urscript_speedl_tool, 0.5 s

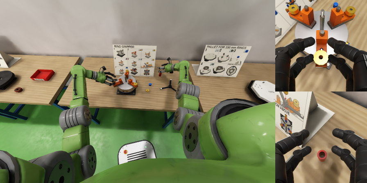R 238 639 713, -47 62 63, 80 0 60, 40, tips 18 -28 147, 18 28 147, -18 28 146, -18 -28 147. L -195 576 504, 67 66 34, 45 0 -89, 21, tips 18 18 147, 18 -19 146, -18 -20 147, -18 20 147. Base. Camera 743, 0 83 56, 100 0 0

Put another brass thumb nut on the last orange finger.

speedl(in_tool([0.000, 0.000, 0.000, 0.00, 0.00, 0.00]), a=5) # right
rq_move(174) # right
set_thumb([0.000, 0.000, 0.000]) # right
set_index([0.000, 0.000, 0.000]) # right
set_middle([0.000, 0.000, 0.000]) # right
set_ring([0.000, 0.000, 0.000]) # right
speedl(in_tool([-0.005, 0.004, 0.006, 0.00, 0.00, 0.00]), a=5) # left
rq_move(212) # left
set_thumb([0.000, 0.000, 0.000]) # left
set_index([0.000, 0.000, 0.000]) # left
set_middle([0.000, 0.004, 0.000]) # left
set_ring([0.000, -0.002, 0.000]) # left
set_base([0.000, 0.000, 0.000])
